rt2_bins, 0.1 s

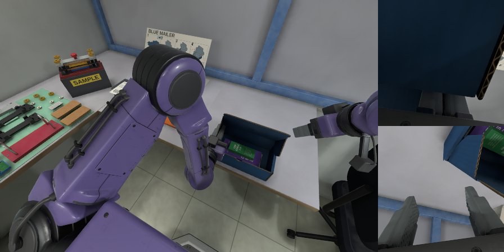R 541 -141 229, 49 19 -85, -55 82 -14, 63. L 529 110 111, 100 1 1, -1 100 -1, 7. Base. Camera 120 36 575, 59 31 -75, 46 -89 0

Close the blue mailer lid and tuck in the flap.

0 130 134 130 124 133 139 80 128 128 128 128 128 128 255 128 128 128
